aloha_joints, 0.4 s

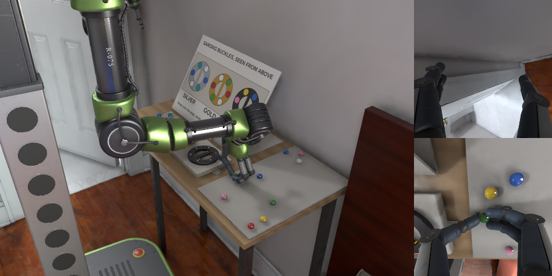R joints 7 -8 96 38 -101 73, 393 -190 7, 0 0 -100, 23 -97 0, 9, tips 0 -14 129, 12 13 131, -12 12 131. L joints 57 28 89 9 -107 12, 452 762 259, 41 63 -66, -16 -66 -73, 126, tips 0 75 145, 12 -74 147, -12 -74 147. Torso joints 694. Base. Camera -102 -991 749, 38 75 -54, 89 -45 -1
[0.997, 0.484, 1.546, 0.159, -1.862, 0.215, 1.00, 0.000, 0.075, 0.145, 0.012, -0.074, 0.147, -0.012, -0.074, 0.147, 0.121, -0.132, 1.671, 0.664, -1.767, 1.272, 0.07, 0.000, -0.014, 0.129, 0.012, 0.013, 0.131, -0.012, 0.012, 0.131, 0.694, 0.000, 0.000, 0.000]

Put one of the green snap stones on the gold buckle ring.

[0.998, 0.485, 1.546, 0.159, -1.862, 0.214, 1.00, 0.000, 0.075, 0.145, 0.012, -0.074, 0.147, -0.012, -0.074, 0.147, 0.029, -0.173, 1.828, 0.691, -1.803, 1.414, 0.04, 0.000, -0.012, 0.129, 0.012, 0.011, 0.130, -0.012, 0.010, 0.130, 0.694, 0.000, 0.000, 0.000]
